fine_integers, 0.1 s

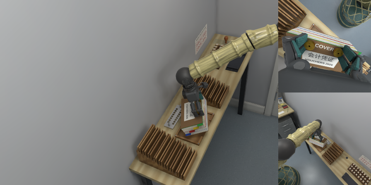R 766 -149 163, -24 -10 -96, -39 92 0, 102. Base. Camera 367 791 1317, 46 -55 -70, -85 -49 -17
76566,-14872,16318,5737,-28197,777,10161,0,0,0

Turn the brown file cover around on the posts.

77004,-15313,16785,8934,-27509,1198,8800,-7,-1,-2
